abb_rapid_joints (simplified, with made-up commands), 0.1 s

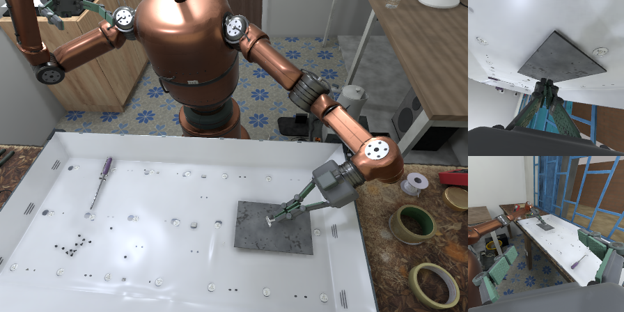R joints 67 56 19 126 -80 83 -3, 450 -113 348, 46 85 -24, 87 -38 32, 138. L joints 65 66 -11 29 -73 94 -82, 766 518 68, 45 -69 -57, 84 54 0, 2. Torso joints 203. Camera 1048 498 682, -57 -20 -80, -26 96 -5
T_ROB_R: MoveAbsJ [66.7,55.8,18.5,126.2,-80.1,82.8,-3.2], v10, fine, tool0;
T_ROB_R: g_MoveTo 138.0;
T_ROB_L: MoveAbsJ [64.5,66.0,-10.7,29.4,-73.5,94.1,-82.5], v10, fine, tool0;
T_ROB_L: g_MoveTo 1.8;
Set_torso [203.3];

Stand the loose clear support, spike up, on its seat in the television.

T_ROB_L: MoveAbsJ [62.2,66.4,-9.5,33.3,-72.8,92.6,-81.6], v200, fine, tool0;
T_ROB_L: g_MoveTo 0.3;
